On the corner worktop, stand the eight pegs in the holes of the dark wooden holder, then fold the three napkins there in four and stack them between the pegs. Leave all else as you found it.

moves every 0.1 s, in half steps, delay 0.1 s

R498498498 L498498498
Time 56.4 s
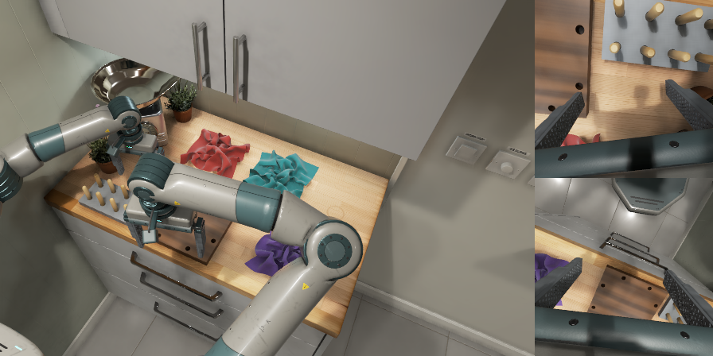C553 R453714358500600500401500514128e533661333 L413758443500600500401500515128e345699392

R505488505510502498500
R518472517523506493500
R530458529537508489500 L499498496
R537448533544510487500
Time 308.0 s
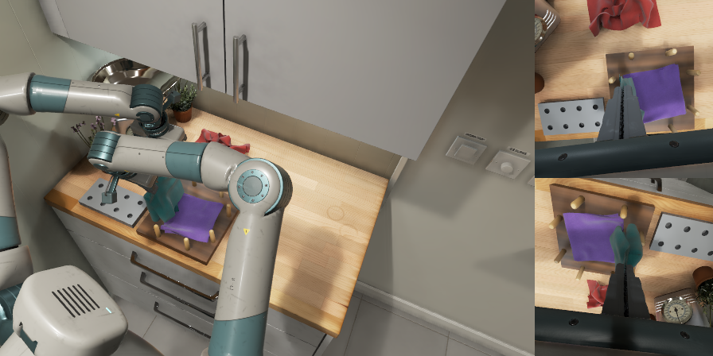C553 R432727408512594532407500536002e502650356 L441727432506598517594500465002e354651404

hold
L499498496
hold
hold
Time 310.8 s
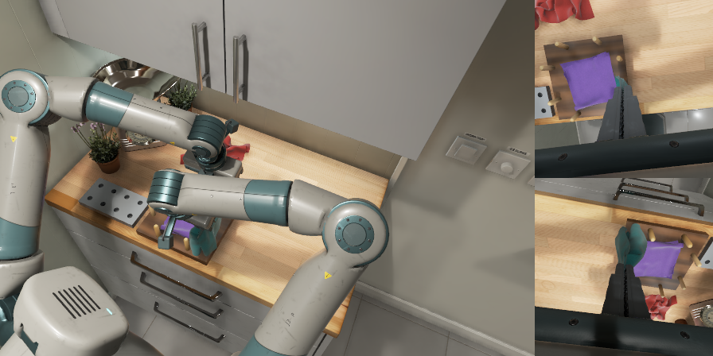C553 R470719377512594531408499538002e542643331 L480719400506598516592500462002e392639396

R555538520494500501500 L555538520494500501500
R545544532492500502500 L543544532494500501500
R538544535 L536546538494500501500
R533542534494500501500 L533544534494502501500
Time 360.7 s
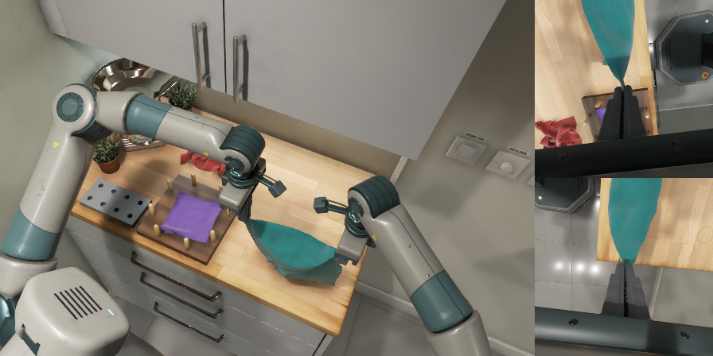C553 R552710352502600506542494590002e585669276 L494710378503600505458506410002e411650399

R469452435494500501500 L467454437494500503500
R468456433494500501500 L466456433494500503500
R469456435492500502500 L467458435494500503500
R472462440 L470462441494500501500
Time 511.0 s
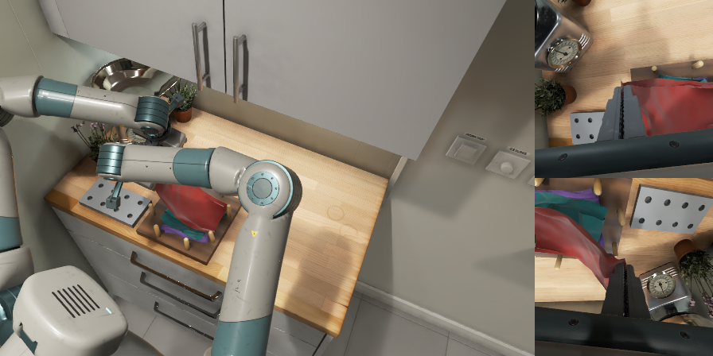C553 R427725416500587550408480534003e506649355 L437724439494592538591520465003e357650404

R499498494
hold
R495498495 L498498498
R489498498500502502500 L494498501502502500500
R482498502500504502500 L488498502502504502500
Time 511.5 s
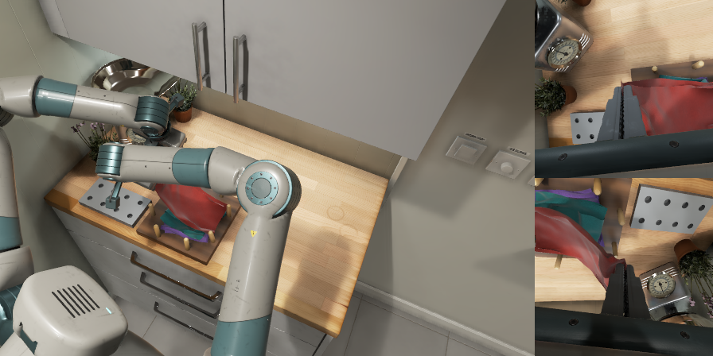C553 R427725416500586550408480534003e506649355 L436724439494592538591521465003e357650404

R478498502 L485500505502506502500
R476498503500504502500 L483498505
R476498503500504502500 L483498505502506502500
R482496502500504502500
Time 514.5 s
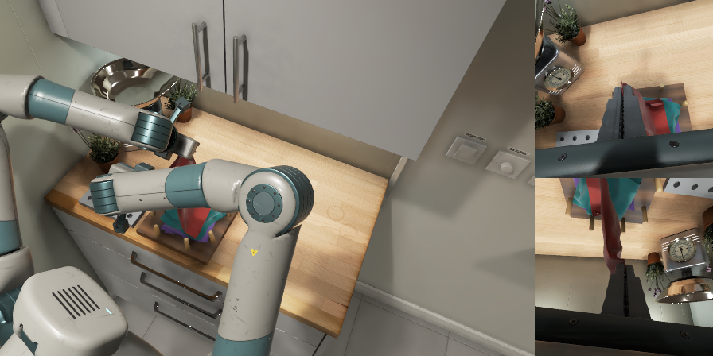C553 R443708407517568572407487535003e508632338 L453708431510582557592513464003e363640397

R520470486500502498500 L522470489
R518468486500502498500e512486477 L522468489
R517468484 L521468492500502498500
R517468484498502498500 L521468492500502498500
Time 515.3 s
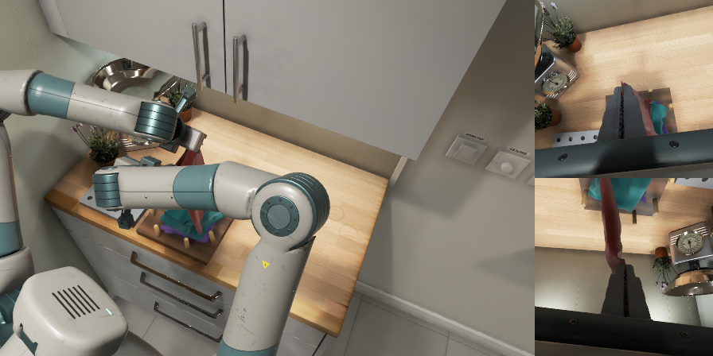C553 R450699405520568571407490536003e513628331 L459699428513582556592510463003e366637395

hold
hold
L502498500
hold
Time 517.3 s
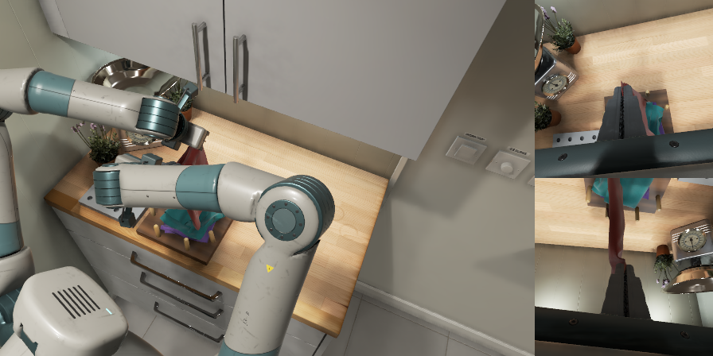C553 R451696404521567571407490536003e514627329 L461696427514582556592510463003e367636394

R533472479 L537474482e534484487
R534470477 L539472482
R532470477 L538472484
R533472479 L536472485
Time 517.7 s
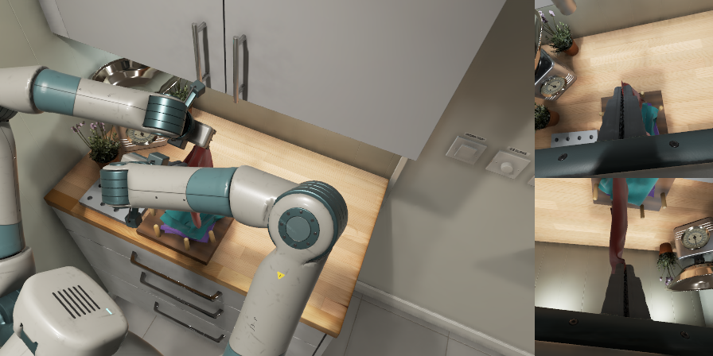C553 R456692402521567571407490536003e519626326 L466692425513582556592510463003e372634392

R529474480 L532474488
R520480486 L522482489
R510488490
hold
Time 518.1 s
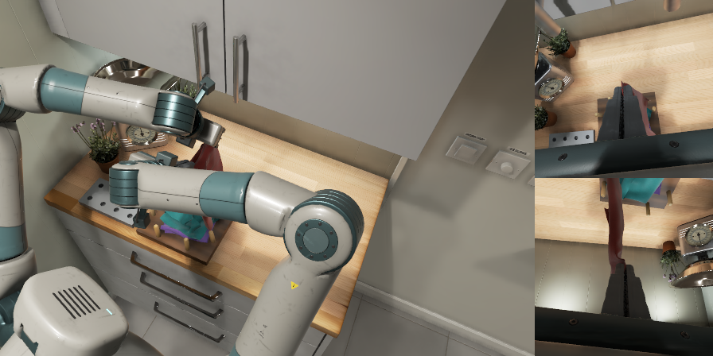C553 R461688399521567571407490536003e524626322 L471688423513582556592510463003e377632390

hold
hold
R499498494
B500491500
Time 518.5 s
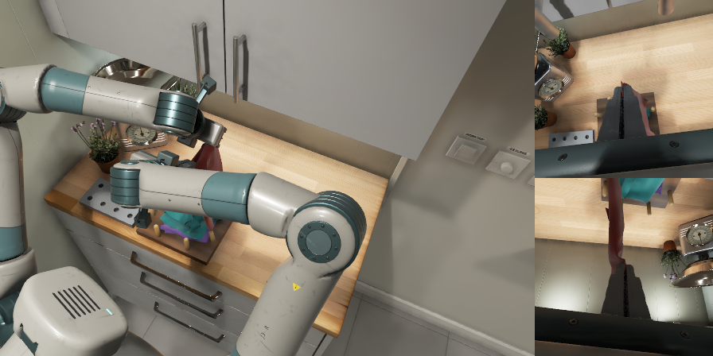C553 R461688399521567571407490536003e524626321 L471688422514582556592510463003e377631389

B500477500
B500462501
B501457500
B501461500
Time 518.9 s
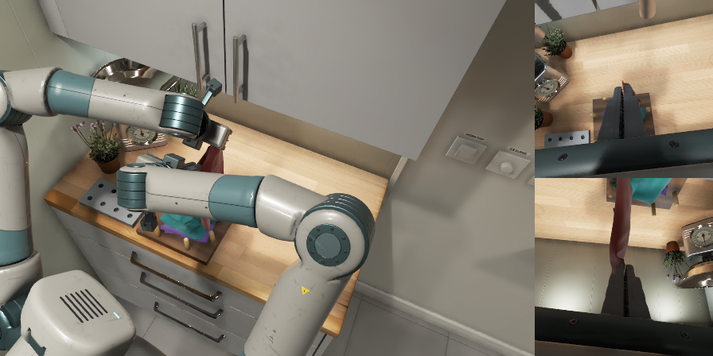C553 R467688397521567571407491536003e532626318 L477688420514582556592509463003e385631386

R499498496498500500500 L502500502 B500475500
hold
hold
hold
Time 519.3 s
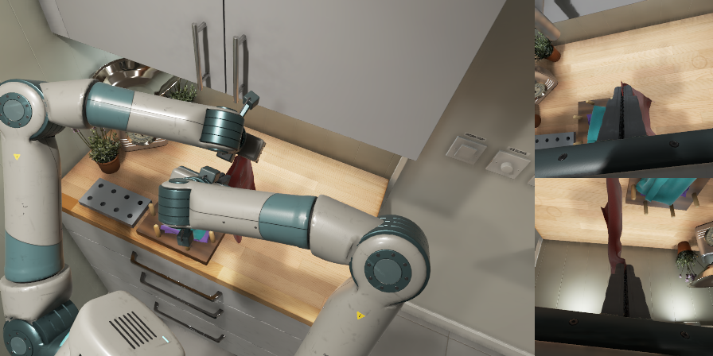C553 R481688390520567571407490536003e542626313 L491688414513582556592511463003e395631382

hold
hold
hold
R503500493500500500500
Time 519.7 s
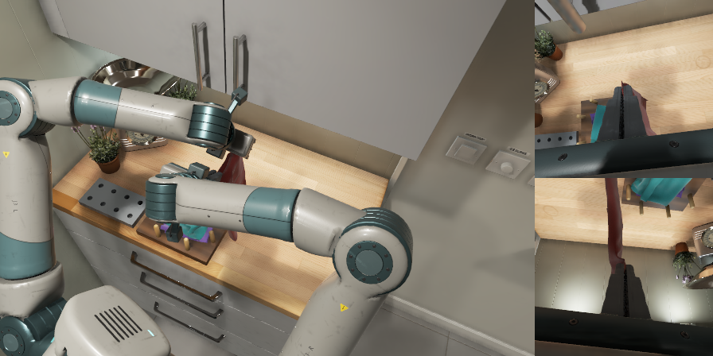C553 R478688392521568571407491537003e541626314 L488688415514582556592510463003e394631382

hold
hold
hold
R499498494
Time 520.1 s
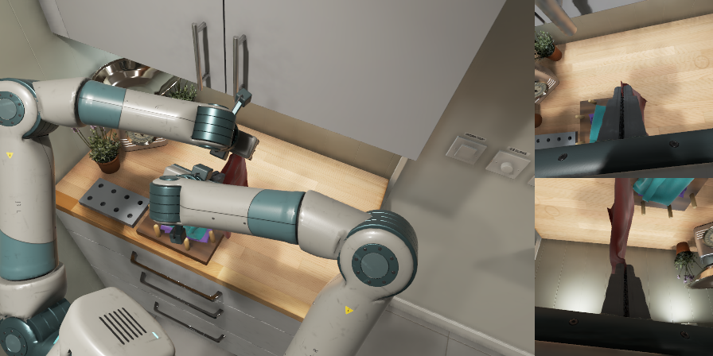C553 R479688392521567571407491537003e542626314 L488688415513582556592510463003e395631382

hold
hold
R500498498 L500498498500500500500
hold
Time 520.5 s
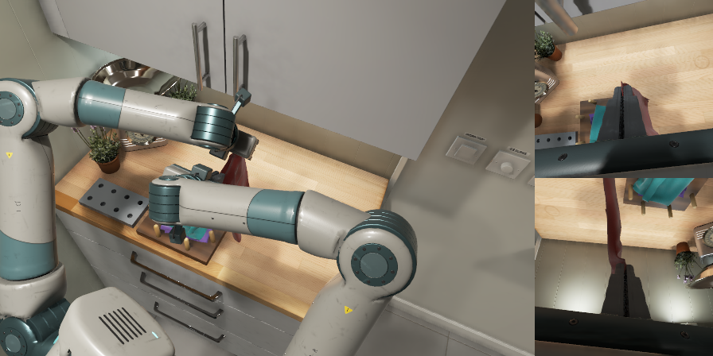C553 R479688391521567571407491537003e541626314 L489688415513582556592510463003e395631382

L500498498
hold
hold
hold
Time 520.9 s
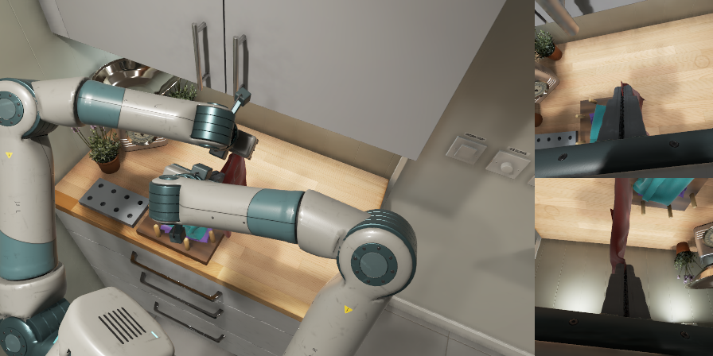C553 R479688392521567571407491537003e542626314 L488687415513582556592510463003e395631382

hold
hold
hold
hold
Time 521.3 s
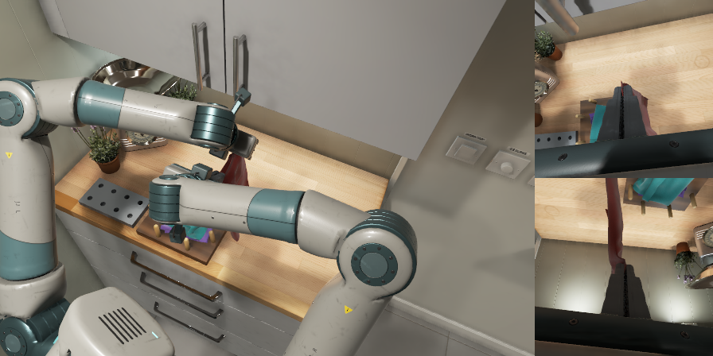C553 R479688392521567571407491537003e542626314 L488687415513582556592510463003e395631382

hold
hold
hold
hold
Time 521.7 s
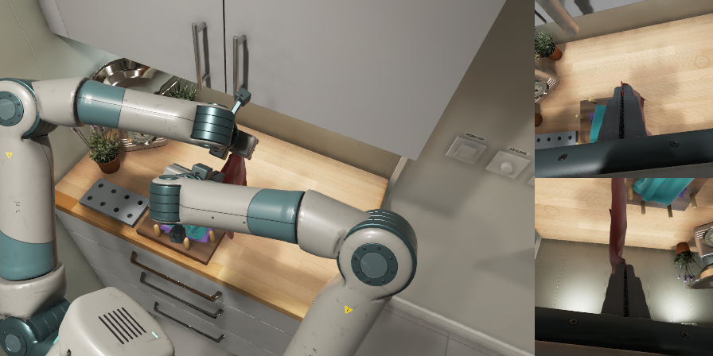C553 R479688392521567571407491537003e542626314 L488687415513582556592510463003e395631382

hold
hold
hold
hold
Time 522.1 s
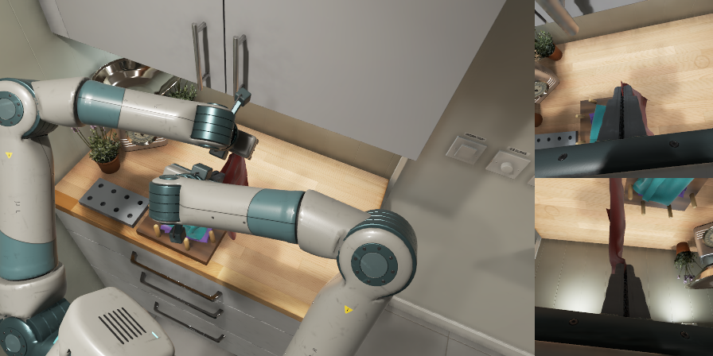C553 R479688392521568571407491537003e542626314 L488687415513582556592510463003e395631382

hold
hold
hold
hold
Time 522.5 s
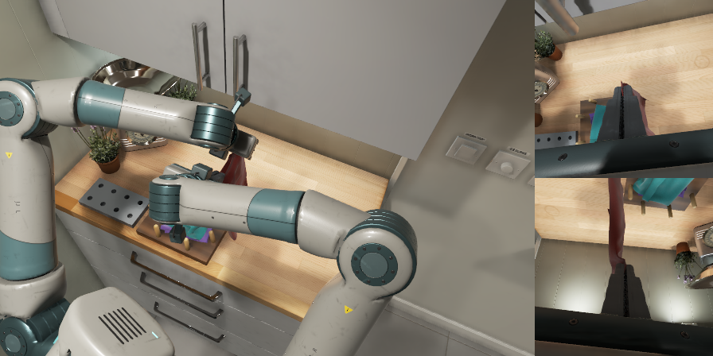C553 R479688392521568571407491537003e542626314 L488687415513582556592510463003e395631382

hold
hold
hold
hold
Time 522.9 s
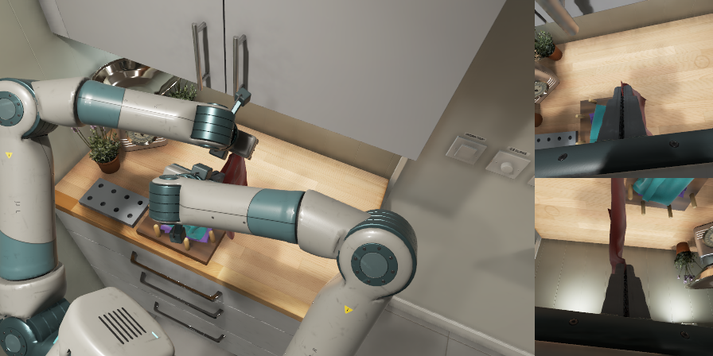C553 R479688392521568571407491537003e542626314 L488687415513582556592510463003e395631382

hold
hold
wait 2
R512504489 L515504493
R529508482498500498500 L532510486500500498500
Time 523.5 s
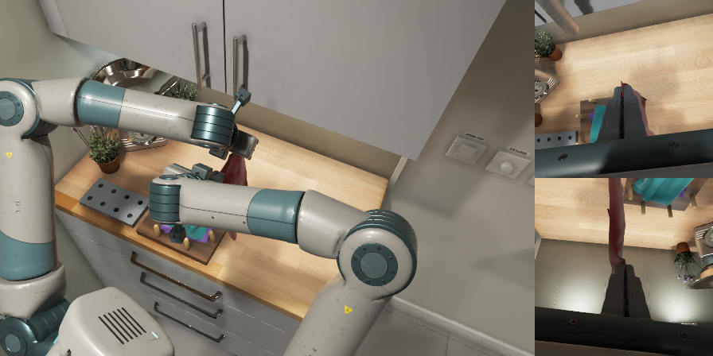C553 R479688392521568571407491537003e542626314 L488687415513582556592510463003e395631382

R551516472496502499500 L554518475497502496500
R568520464494502499500 L571522468495502497500
R577524458492502500500 L580524462495502497500
R581524456491502498500e570520464 L584526461495502497500
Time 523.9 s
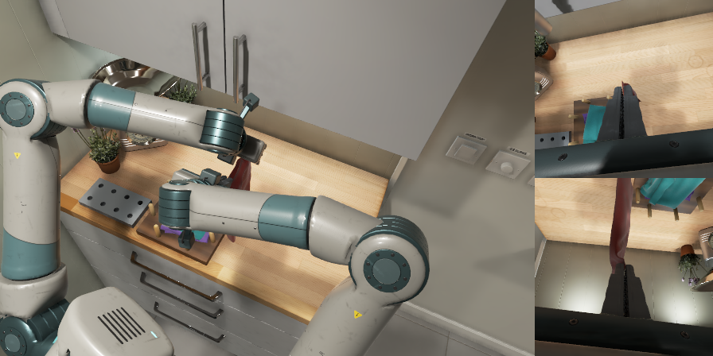C553 R485690389522568570408492537003e547627311 L494690412514583554592509462003e400632382

R581524456491502498500e570520460 L584526461495502495500
R579522456491502498500 L584526461495502495500
R579522456491502498500 L584522461495502495500
R581522456491502498500 L586522461495502495500
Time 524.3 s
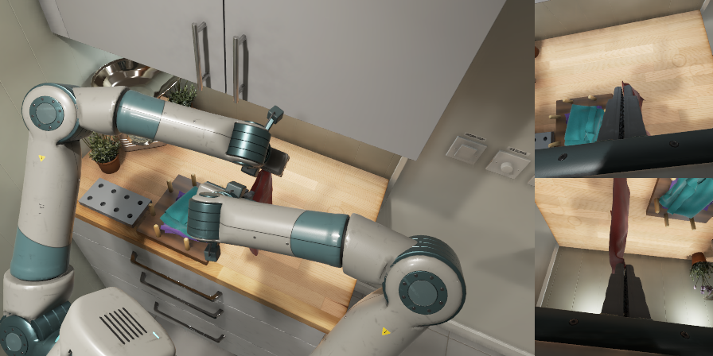C553 R498694383523571567408494538003e558630305 L507693406516584552592506461003e412633381

R581520458491502498500 L584520463495502495500e579512485
R579518458493502497500 L582518463e576514483
R577516458493502497500 L581516464497502494500e574514481
R575514459495502497500 L581516464497502494500
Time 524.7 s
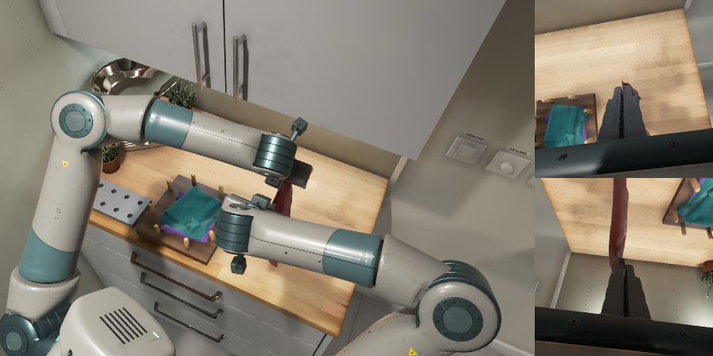C553 R511697377525573564408497539003e570635298 L521697400518585549592503461003e424634378

R576512461495502497500e558534444 L581514466497502494500
R578512462495502497500e556536442 L581514466497502494500
R578512460493502495500 L579512466497502494500
R576510461 L579512466497502494500
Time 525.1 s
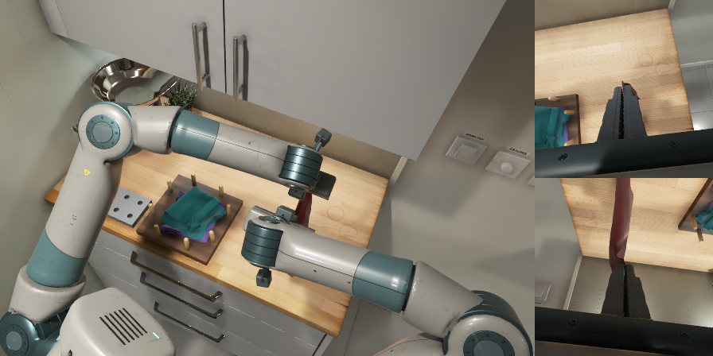C553 R523699371526574562408499540003e579641289 L534699394520586547592501460003e436637375

R572510461493502495500 L573510467497502494500
R565510467 L566510473497502494500
R553508471495504497500 L555508477
R542506475e527528462 L543506481
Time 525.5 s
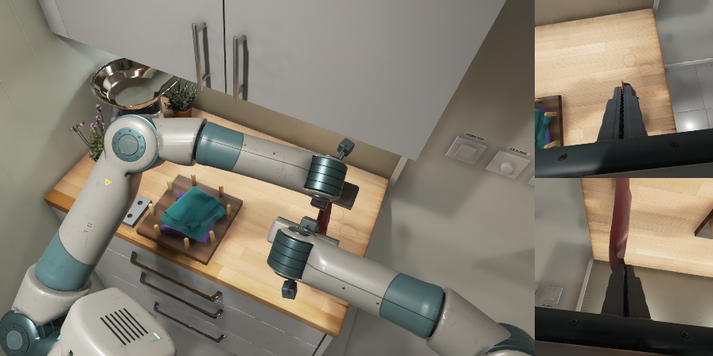C553 R535701366528575560409502540003e588647280 L546701389522587545591498459003e446640371

R535506479e522524467 L536506485500500498500
R531504482e522526467 L532506486
R529504482498500500500e524528469 L532506488
R531506482496500501500 L532506488500500500500
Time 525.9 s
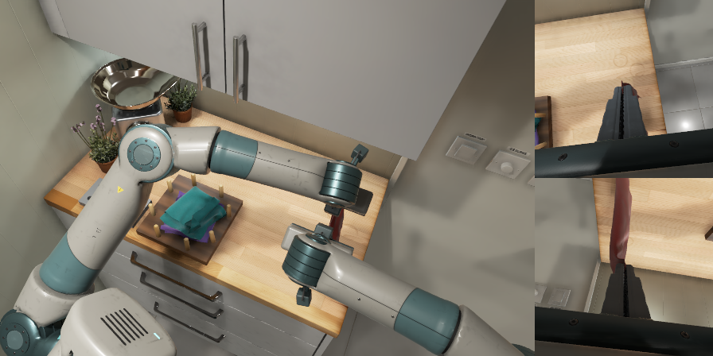C553 R542702363529575559409503542003e591651275 L552702386523587544591497459002e452643369

R529506482 L532506488
R525506483 L528506488
R516504487498500500500 L519504492500500500500
hold
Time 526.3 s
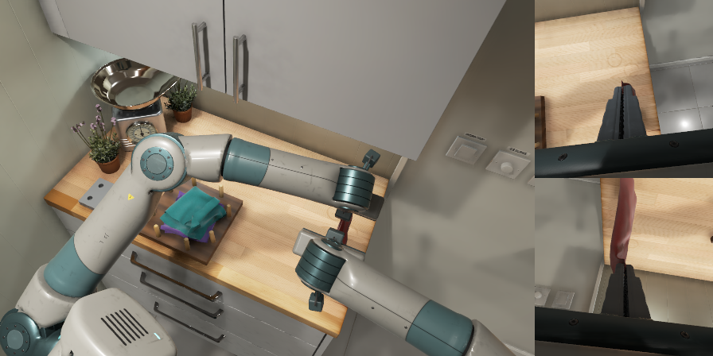C553 R547703360529576558409503541003e595655270 L558703383522587543591497459003e458645366

hold
hold
hold
hold
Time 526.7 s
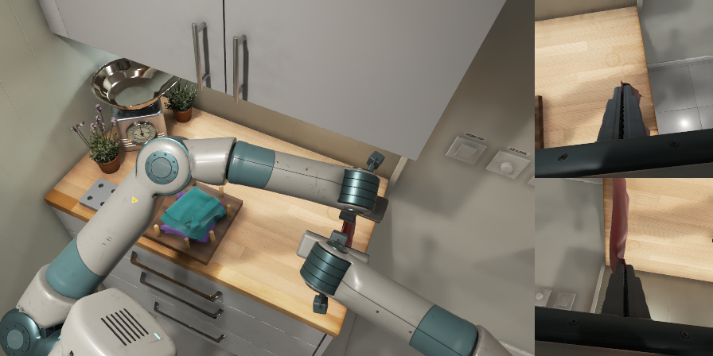C553 R549704360529576558409503541003e596657269 L559704383522588543591497459003e459646365

R497498496
hold
hold
hold
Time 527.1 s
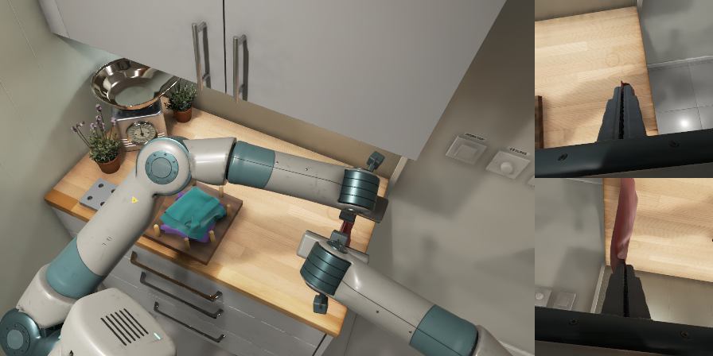C553 R549704360529576558409503541003e596657269 L559704383522588543591497459003e459646365

hold
R494508499498500500500 L494508503500500498500
R490516500496500501500 L491518506498500500500
R486524501 L489526506
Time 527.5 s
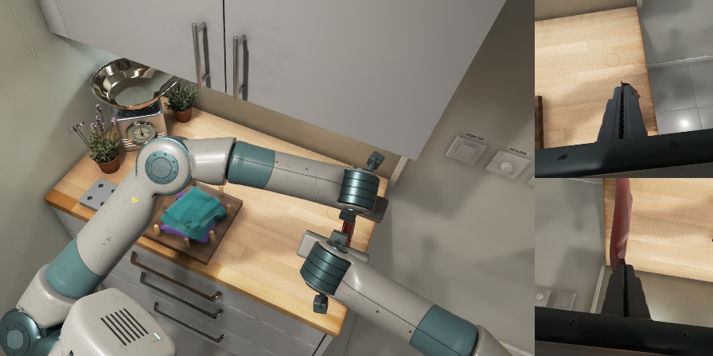C553 R549704360529576558409503541003e596657269 L559704383522588543591497459002e459646365

R484528503496500503500 L487528507498500500500
R484530501496500503500 L487528507498500500500
R486528501494500503500 L487528507496500501500
R484528501 L485528507
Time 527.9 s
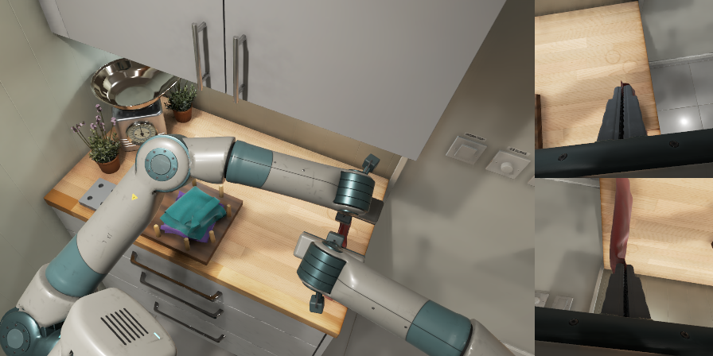C553 R547708360528578557409503541003e596657272 L557708383522588541591497459002e458647367

R482528503494500501500e496496521 L485528507496500501500
R480528504 L483528509
R480526504496500501500 L482528510496500501500
R478528504494500503500 L480528510496500501500
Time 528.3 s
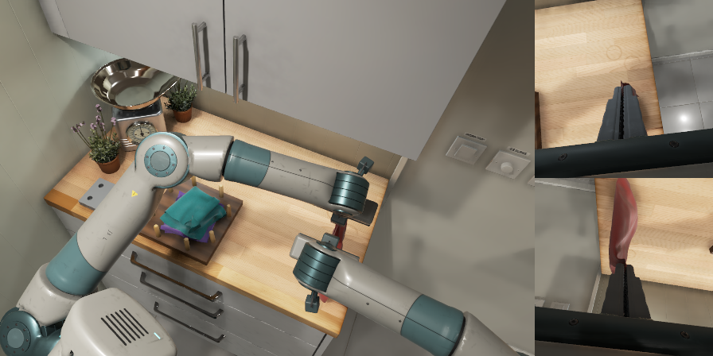C553 R545713361528579555409503541003e595657275 L556713384521590539591497459002e457648370

R474530505491500504500 L476530511494500503500
R471532508489500504500 L472532512493500504500
R467534509487500505500 L470536514491500504500
R465534511489500504500 L468534514491500504500
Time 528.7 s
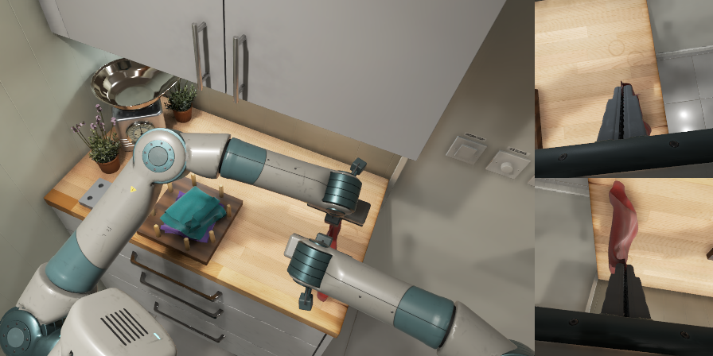C553 R542717362526581552409503541003e594656280 L553717386520591537591497459002e455650374

R465534511489502506500 L466534515491500504500
R465534509489500506500 L466532515491500504500
R465532509489500506500 L466532515491500504500
R465532509489500504500e482496544 L468532514491500504500
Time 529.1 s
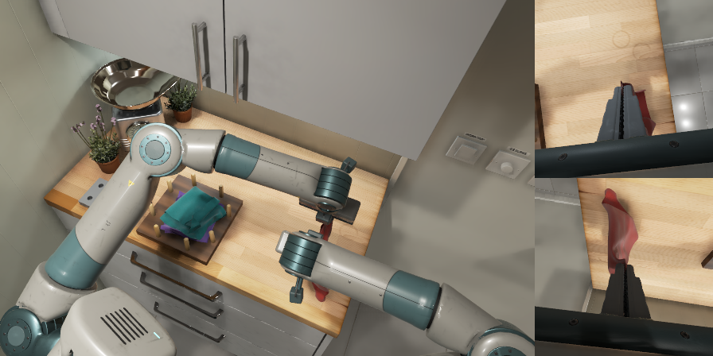C553 R538723365524585547409503541003e592656288 L548723388517593532591497459002e452652379

R467528509489500504500 L470530512493500504500
R474520505 L478522511
hold
L494504501
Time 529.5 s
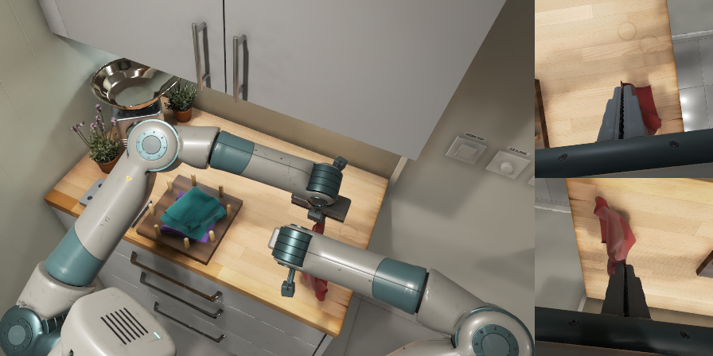C553 R533728367522588542409503541003e589655294 L543728390515595527591497459002e449655383

hold
hold
hold
hold
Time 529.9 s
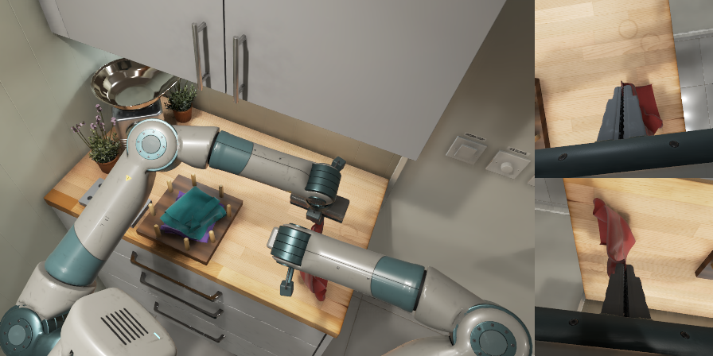C553 R533728366522588542409503541003e589655295 L543728390515595527591497459002e449655384

hold
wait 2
R484500503 L487500507500500500500
R473502507498500502500 L474500511
R462504512 L463502518498500502500
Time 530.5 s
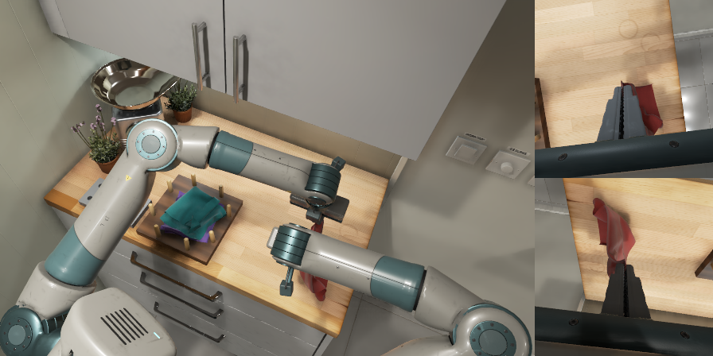C553 R532728367522588542409503541003e588655295 L543728390515595527591497459002e449655384

R456504515497500505500 L457502519498500502500
R456504515 L457504519499500504500
R456506515497500505500 L459506518
R456508515499498504500 L459506518499500504500
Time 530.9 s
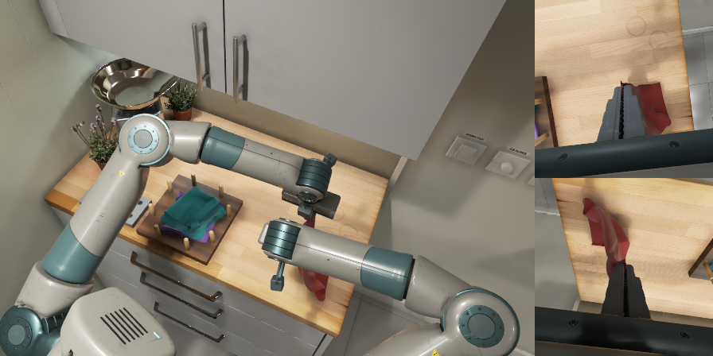C553 R527729369521589541409502541003e585654300 L537729393514596526591498459002e444655387

R456510515497498505500e477494537 L459508518
R456512515497498505500 L457512519497500505500
R458514514495500505500 L459516518497500505500
R458518512495500507500 L459518518495498505500
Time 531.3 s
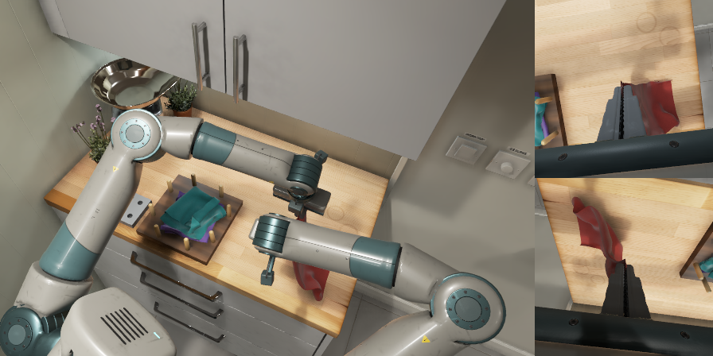C553 R521730372518590540409501540003e581652306 L531730395512596525591500459002e439655390

R460520512493500507500 L460520516495498507500e483510516
R462524512493498507500 L462524516495498507500e485512517
R463526511493498507500 L464526515495500507500e485514517
R463526511493498507500 L466528515493500505500
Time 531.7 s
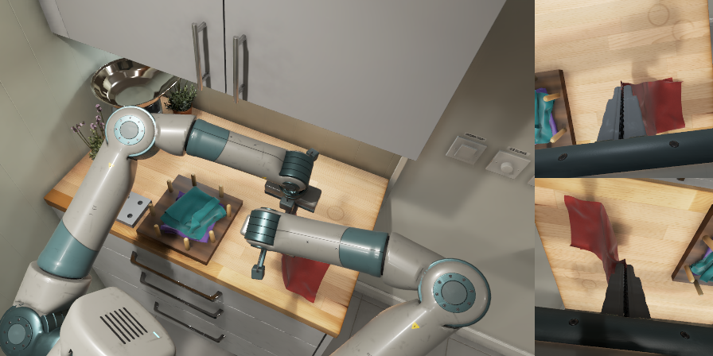C553 R515734374515591538408499540003e578653312 L525734398508597522592502460002e436656392

R465526509493500507500 L468526512493500505500
R473520507 L475518509
R484510503496500503500
hold
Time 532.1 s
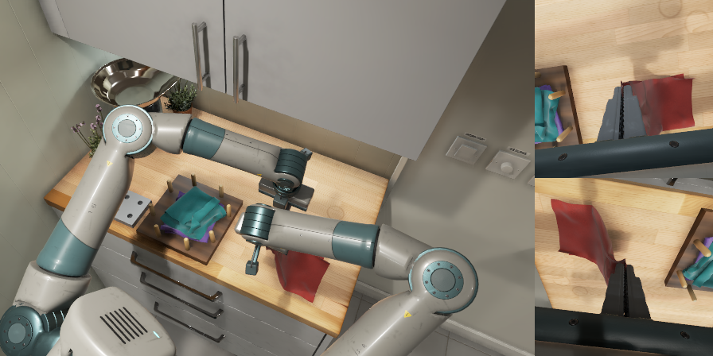C553 R510738377512593535408497540003e576655317 L521738400505598519592503460002e434658395

R495500495
L498500500
hold
hold
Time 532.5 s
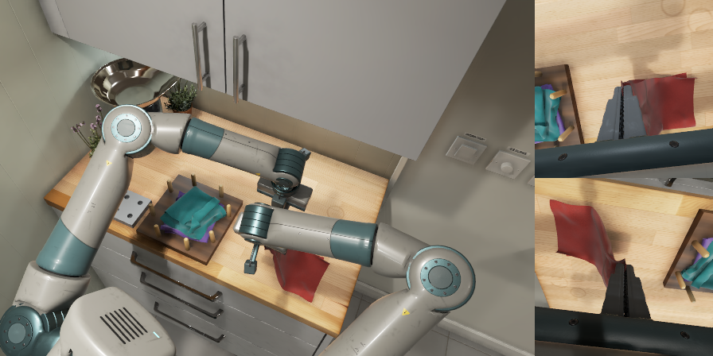C553 R510738377511593535408497540003e576655318 L520738400505598519592503460002e433658395

R486514501496500503500 L488514502498500502500
R476528503495500505500 L478526504497500505500
R466540505493498507500 L469540508495500507500
R462546505492498510500 L465546509496500509500
